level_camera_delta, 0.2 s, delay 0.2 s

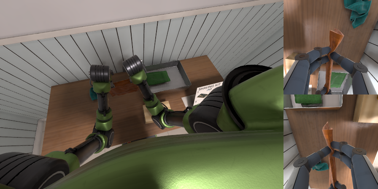R -69 584 392, -2 100 4, 30 5 -95, 0, tips 0 -8 142, 12 8 145, -12 8 144. L -206 583 349, -2 100 4, -29 -5 95, 0, tips 0 7 142, 12 -8 144, -12 -9 144. Base. Camera 874, 0 91 42, 100 0 0

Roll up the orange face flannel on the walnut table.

R495498495501500500500t500514493i500488495m500490496 L495499495500500500500t500487494i500511495m500510496 B451591499
